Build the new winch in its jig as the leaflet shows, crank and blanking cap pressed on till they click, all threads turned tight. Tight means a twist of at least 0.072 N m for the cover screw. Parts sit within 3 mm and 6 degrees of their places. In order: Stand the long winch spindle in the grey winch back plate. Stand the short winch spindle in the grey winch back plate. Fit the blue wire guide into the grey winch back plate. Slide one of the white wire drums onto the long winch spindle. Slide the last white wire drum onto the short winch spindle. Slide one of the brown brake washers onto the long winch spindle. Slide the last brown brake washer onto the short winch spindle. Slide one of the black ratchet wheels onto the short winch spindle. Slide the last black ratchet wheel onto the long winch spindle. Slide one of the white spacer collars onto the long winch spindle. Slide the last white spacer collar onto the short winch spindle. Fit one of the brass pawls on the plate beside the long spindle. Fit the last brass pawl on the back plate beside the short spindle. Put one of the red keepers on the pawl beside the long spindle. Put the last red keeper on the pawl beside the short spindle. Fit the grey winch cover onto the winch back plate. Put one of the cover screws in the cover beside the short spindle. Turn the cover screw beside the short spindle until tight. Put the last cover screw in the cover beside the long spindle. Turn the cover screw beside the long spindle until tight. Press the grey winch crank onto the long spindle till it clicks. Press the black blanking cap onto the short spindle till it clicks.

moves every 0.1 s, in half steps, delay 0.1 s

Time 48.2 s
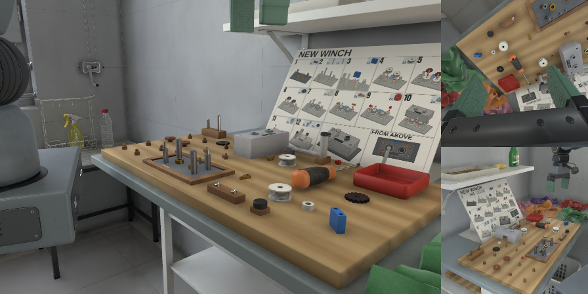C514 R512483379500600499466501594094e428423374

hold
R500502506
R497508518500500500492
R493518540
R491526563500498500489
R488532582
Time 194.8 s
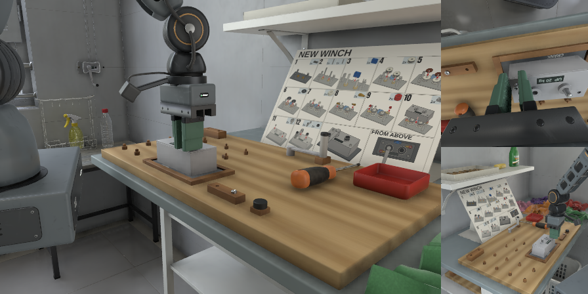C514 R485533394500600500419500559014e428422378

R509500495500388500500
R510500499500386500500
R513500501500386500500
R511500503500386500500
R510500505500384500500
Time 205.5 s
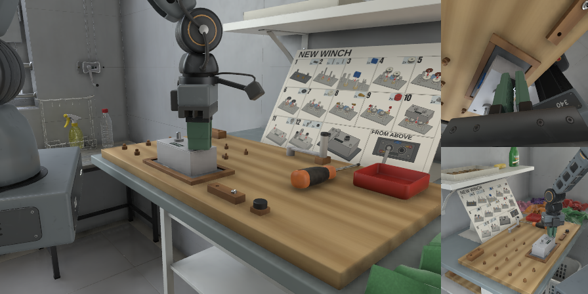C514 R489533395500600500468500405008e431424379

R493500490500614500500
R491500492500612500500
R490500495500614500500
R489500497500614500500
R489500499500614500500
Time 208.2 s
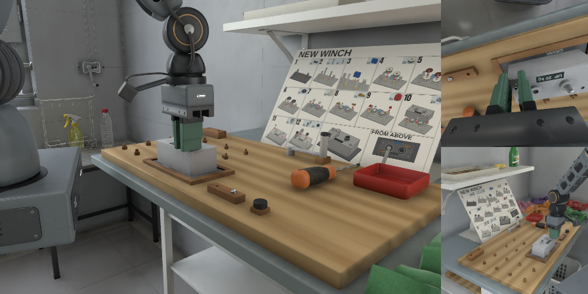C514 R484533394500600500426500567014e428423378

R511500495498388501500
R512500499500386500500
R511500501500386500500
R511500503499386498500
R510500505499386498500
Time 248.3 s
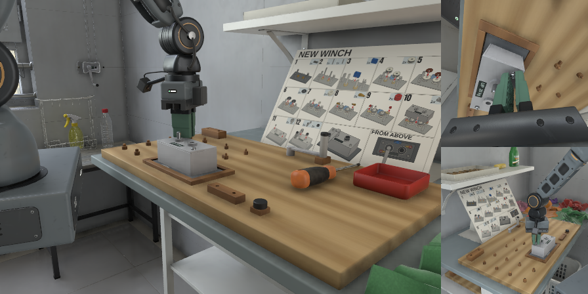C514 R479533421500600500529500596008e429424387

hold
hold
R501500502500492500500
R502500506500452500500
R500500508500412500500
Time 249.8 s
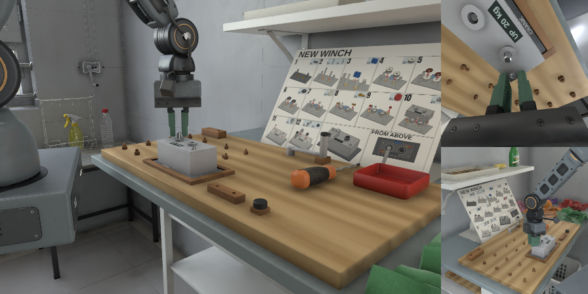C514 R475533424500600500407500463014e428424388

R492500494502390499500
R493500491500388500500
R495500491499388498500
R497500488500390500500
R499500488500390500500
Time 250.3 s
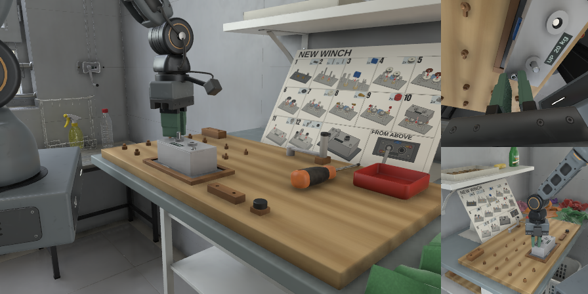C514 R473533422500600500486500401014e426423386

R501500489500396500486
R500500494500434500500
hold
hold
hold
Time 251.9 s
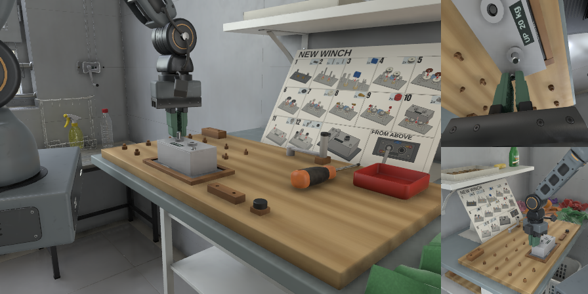C514 R476533424500600500402500478008e428424388

R513500501500612500500
R512500497500612500500
R511500495502612499500
R510500493500610500500
R508500491500612500500
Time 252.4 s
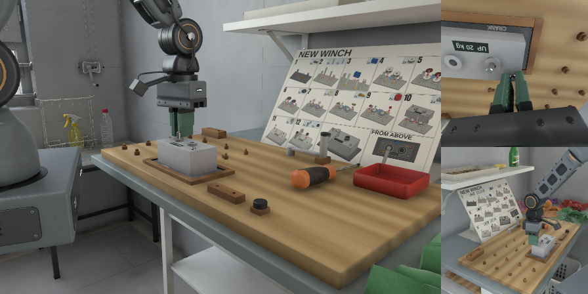C514 R478533424500600500433500574008e430424388

R505500490499612498500
R504500491499612498500
R502500491500602500510
R502500493500566500506
hold
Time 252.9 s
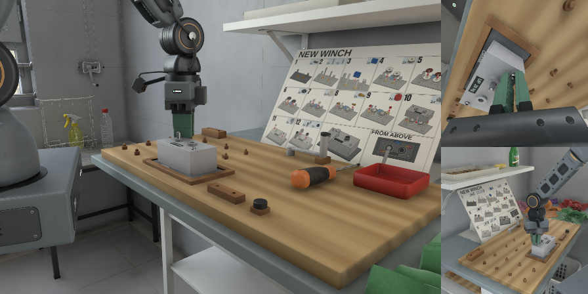C514 R479533421500600500524500597008e429424387

hold
R500500500500492500500
R499500504500454500500
R501500510500412500500
R499500511500392500500
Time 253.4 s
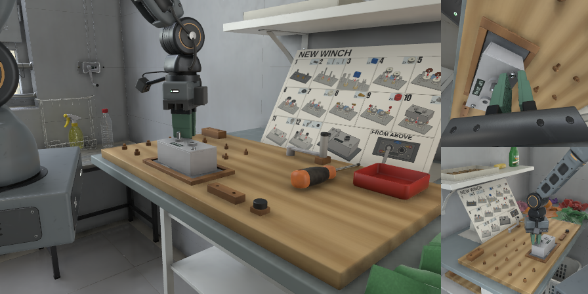C514 R479533422500600500505500600014e430424388

R495500510500388500500
R495500510500390500500
R494500508500388500500
R491500507500390500500
R489500505500388500500
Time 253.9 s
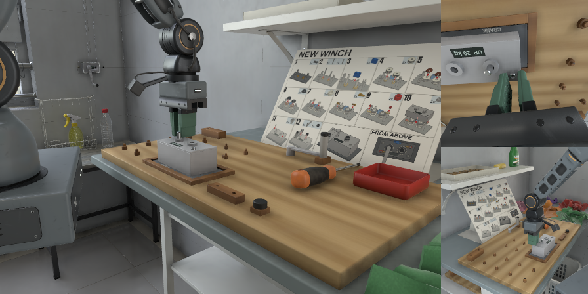C514 R478533424500600500416500554014e429424388

R488500503502390499500
R489500499502390499500
R489498497500390500500
R491500496500390500500
R492500494500388500500
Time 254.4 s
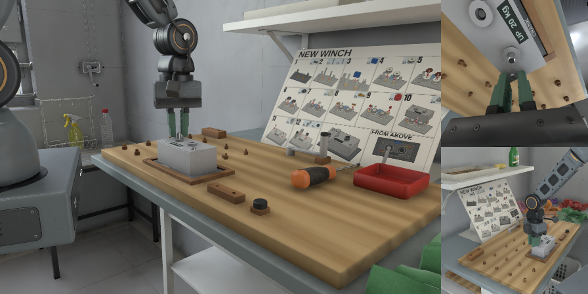C514 R475533424500600500411500454014e427424388

R491500490499388498500
R493500490500390500500
R497500490500390500500
R501500489500390500500
R501500487500396500486
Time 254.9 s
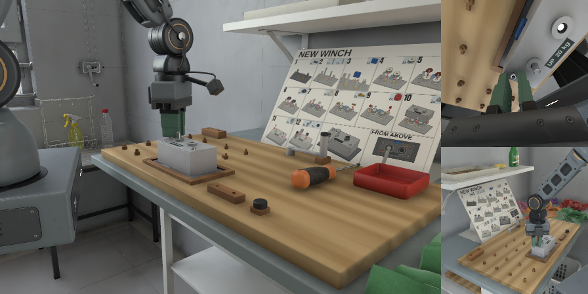C514 R473533422500600500496500400014e426423386

R500500492500436500500
R499500498500476500500
hold
hold
hold
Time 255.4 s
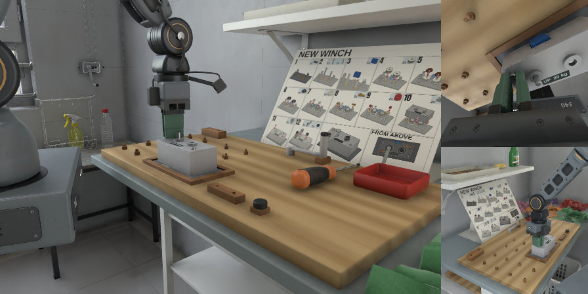C514 R473533421500600500535500407008e426423386

R501498502500508500500
R502500506500548500500
R501500510500588500500
R501500512500608500500
R503500512500612500500
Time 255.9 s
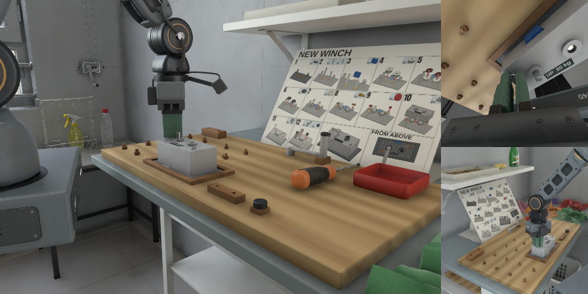C514 R473533422500600499492499400008e426423387

R507500510500612500500
R509500510500610500500
R510500507500612500500
R512500505499612498500
R511500503499612498500
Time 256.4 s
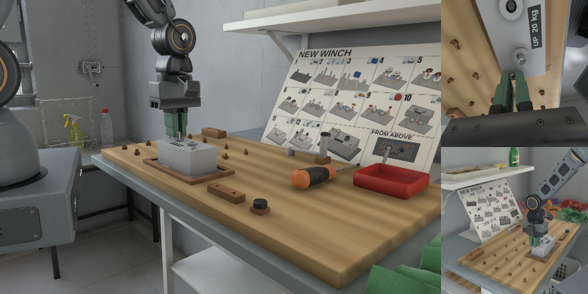C514 R475533424500600500409500458008e428424388

R513500501500612500500
R512500499500612500500
R512500497500610500500
R511500495500610500500
R509500493500610500500
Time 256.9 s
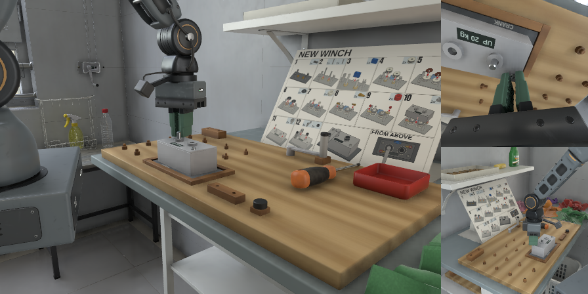C514 R478533424500600500419500559008e430424388

R508500491500610500500
R505500490500610500500
R503500489500610500500
R501500489500604500510
R500500494500564500506
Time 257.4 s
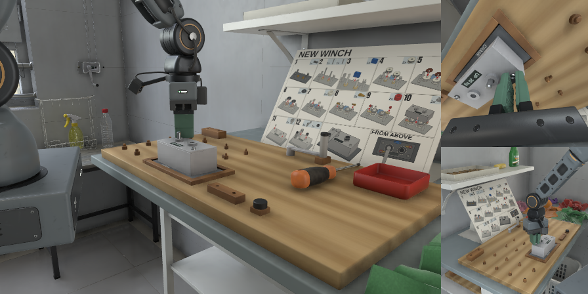C514 R479533421500600500510500599008e429424387

R501500498500522500500
hold
R500500500
hold
hold
R499500504500452500500
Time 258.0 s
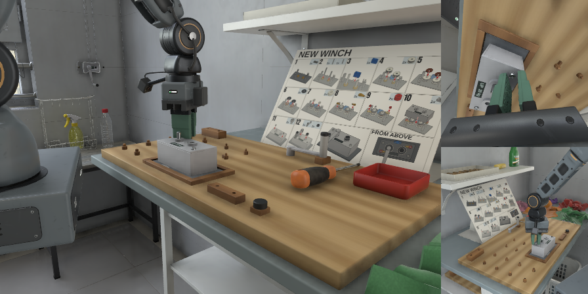C514 R479533421500600500529500596014e429424387

R501500510499406498500
R499500513499392498500
R497500511500390500500
R494500508500388500500
R492500509500390500500
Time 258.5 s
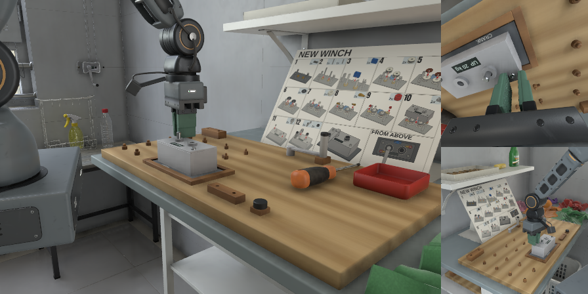C514 R479533424500600500437500577014e430424388

R490498507500390500500
R489500505500388500500
R490500501500390500500
R489500499500388500500
R489500497500390500500
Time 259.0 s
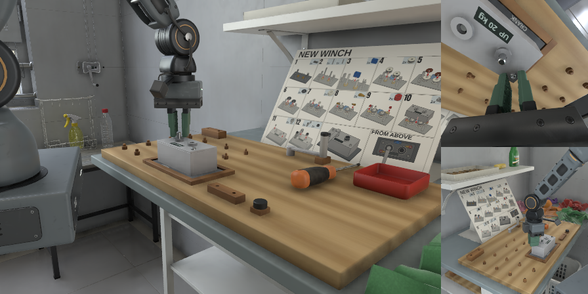C514 R476533425500600500401500484014e428424388

R491500496500388500500
R492500494500388500500
R491500492500390500500
R495500489500390500500
R497498488502388499500
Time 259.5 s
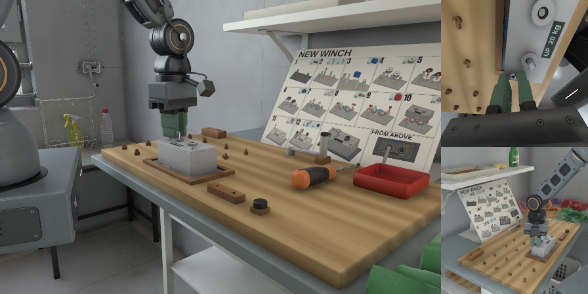C514 R474533423500600500466500406014e426423387

R499500490502388499500
R501500489500398500486
R502500493500436500500
R501500498500476500500
R500500500
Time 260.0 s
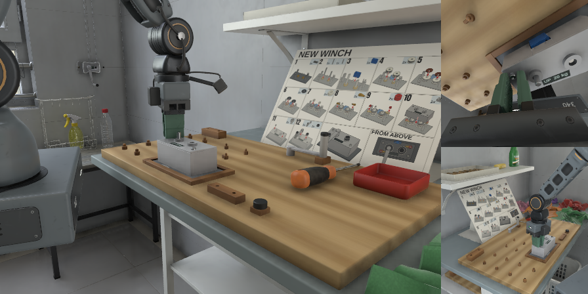C514 R474533421500600500535500406008e426423386

hold
hold
R500500500499508498500
R499500504500548500500
R498500509500590500500
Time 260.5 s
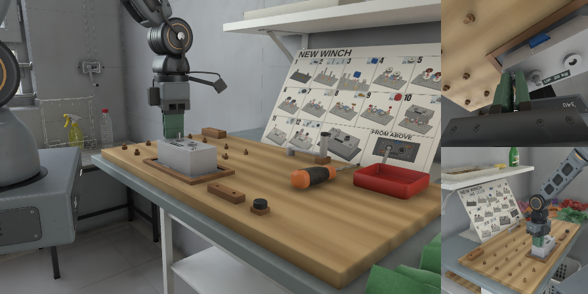C514 R473533421500600500520500402008e426423386

R501500512500606500500
R503500512500610500500
R505500511500612500500
R507500510500612500500
R509500508500612500500
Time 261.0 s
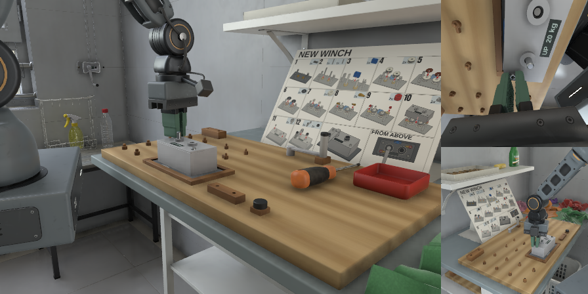C514 R474533424500600500427500432008e427423387

R510500507500612500500
R512500505500610500500
R511500503500610500500
R513500501502610499500
R512500499502612499500
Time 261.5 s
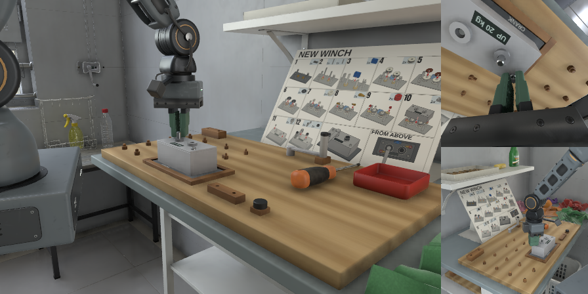C514 R477533424500600499405500530008e429424388

R511500495500612500500
R510500493500612500500
R508500491500612500500
R507500490500612500500
R505500490500612500500
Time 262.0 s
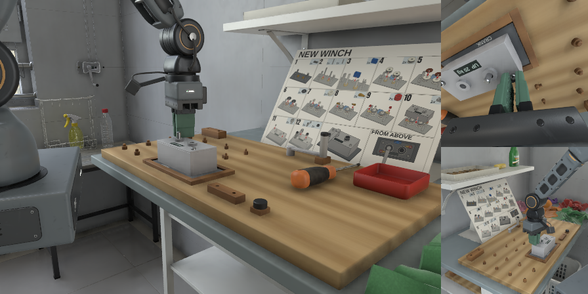C514 R479533422499600500479500598008e430424388

R504500491499604498510
R502500493499564498506
R501500498499524498500
hold
R500500500500492500500
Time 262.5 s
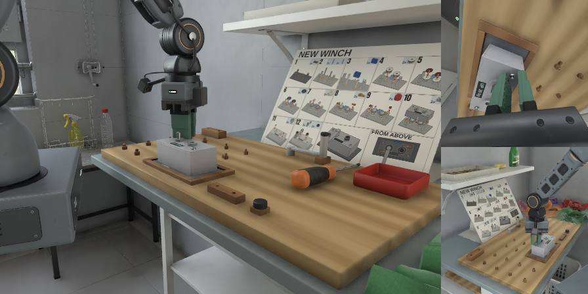C514 R479533421500600500529500596014e429424387

R501500504500452500500
R500500508500410500500
R499500511500392500500
R497500511500390500500
R495500510500388500500
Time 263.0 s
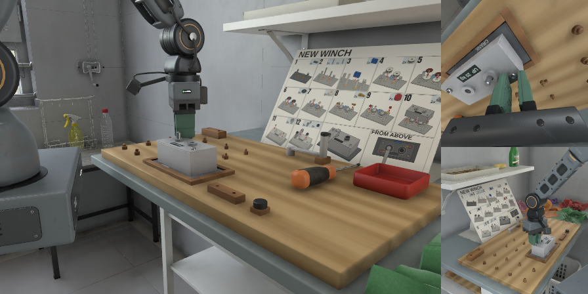C514 R479533423500600500454500589014e430424388

R492500509500388500500
R491500507500388500500
R489500505500388500500
R488500503500388500500
R489500499500388500500
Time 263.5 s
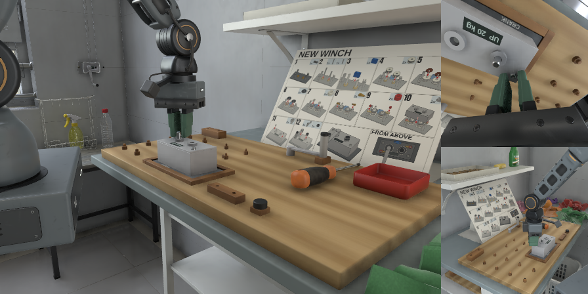C514 R476533425500600500400500504014e429424388

R491500496500388500500
R490498495500388500500
R490500495500390500500
R491500492500390500500
R495500491500388500500
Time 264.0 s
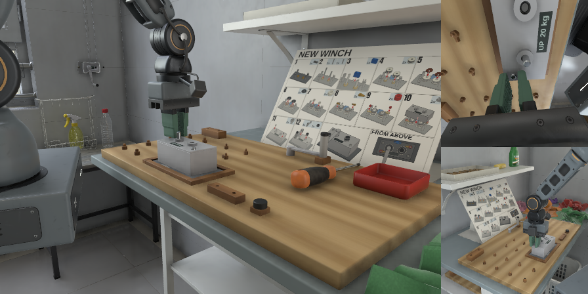C514 R474533423500600500447500415014e427423387

R497500488500390500500
R499500488500390500500
R501500489500396500486
R502500493500436500500
R501500498500476500500
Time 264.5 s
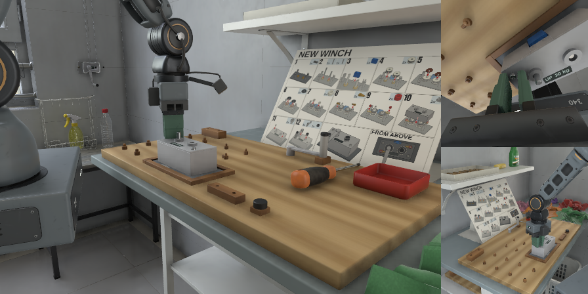C514 R474533421500600500534500406011e426423386

hold
hold
hold
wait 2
R499500504500548500500
R499500511500594500500
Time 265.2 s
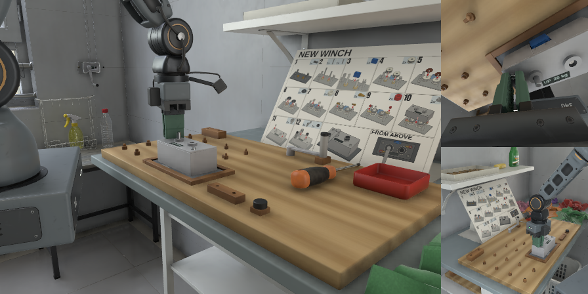C514 R474533421500600500522500402008e426423386

R499500513500610500500
R501500512500610500500
R505500511500612500500
R507500510500610500500
R509500508500612500500
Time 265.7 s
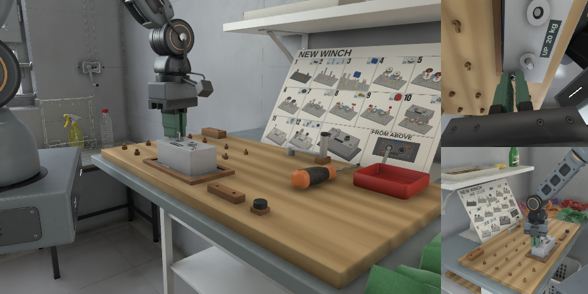C514 R474533424500600499426500432008e427424388

R510500507502612499500
R512500505502612499500
R513500502500610500500
R513500501500610500500
R513500496500612500500
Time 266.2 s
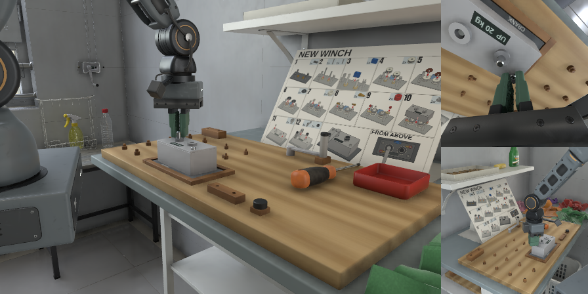C514 R477533424500600499405500531008e429424389

R511500495500610500500
R510500493499612498500
R510500491499612498500
R507500490499610498500
R505500490500610500500
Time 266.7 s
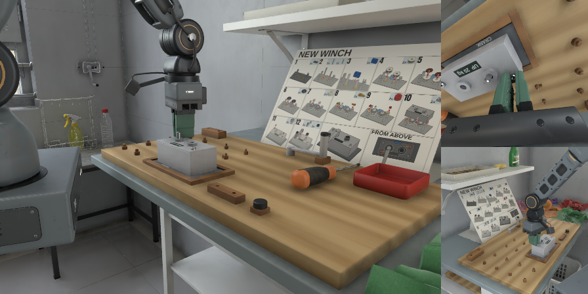C514 R479533422500600500479500598008e430424388

R503500489500604500510
R502500493499566498506
R503500497
hold
R500500500500492500500
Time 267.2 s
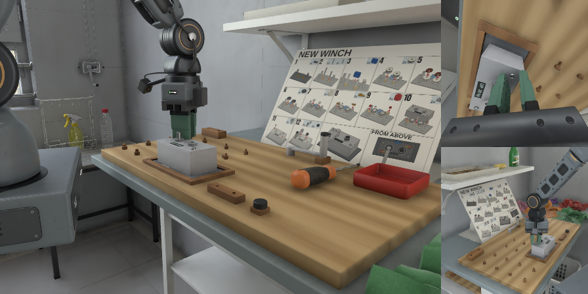C514 R479533421500600500528500596014e430424387

R499498504500454500500
R500500508500412500500
R499500511500392500500
R497500511500390500500
R495500510500390500500
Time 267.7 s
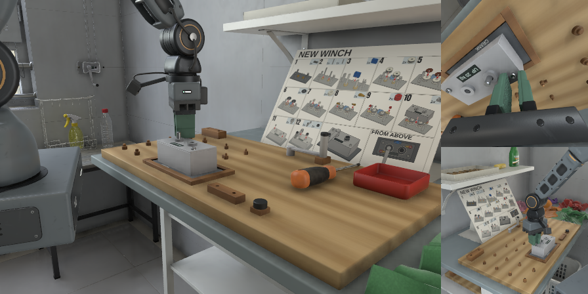C514 R479533423500600500454500589014e430424388

R494500508500388500500
R491500507500390500500
R489500505500388500500
R488500501500388500500
R489500499500390500500
